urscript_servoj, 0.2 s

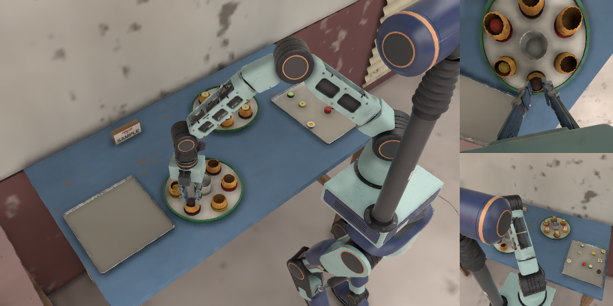R joints -39 48 19 86 -19 48 113, 379 446 65, 0 1 -100, -75 -66 -1, 27. Torso joints 379. Base. Camera -358 866 1217, 52 -41 -75, -63 -78 -1
servoj([-0.6853, 0.8365, 0.3305, 1.5082, -0.3261, 0.8453, 1.9795])
rq_move(206)
set_torso([0.379])
set_base([0.000, 0.000, 0.0000])

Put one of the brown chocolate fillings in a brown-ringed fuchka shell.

servoj([-0.6856, 0.8386, 0.3309, 1.5030, -0.3249, 0.8528, 1.9780])
rq_move(201)
